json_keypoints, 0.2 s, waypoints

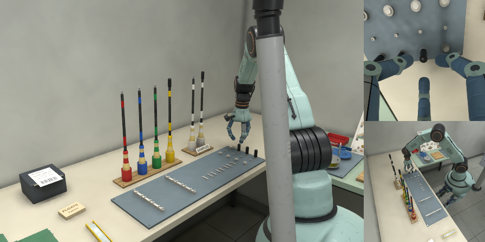R 385 -342 71, 0 0 -100, 78 -63 1, 37, tips 0 -26 146, 23 13 147, -23 13 146. Base. Camera -342 762 603, 67 -67 -33, -71 -71 1
{"arm": {"points": [384.6, -341.0, 191.0, 363.0, -323.8, 70.9, 407.2, -359.4, 71.2], "thumb": [0.0, -26.5, 146.3], "index": [22.9, 13.0, 146.7], "middle": [-23.0, 12.9, 146.3]}, "base": [0.0, 0.0, 0.000]}

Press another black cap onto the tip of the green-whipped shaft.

{"arm": {"points": [384.8, -341.0, 176.4, 368.4, -328.7, 56.5, 399.9, -354.0, 56.4], "thumb": [0.0, -21.0, 145.3], "index": [15.9, 9.5, 144.6], "middle": [-16.5, 9.4, 144.8]}, "base": [-0.2, -0.1, 0.000]}
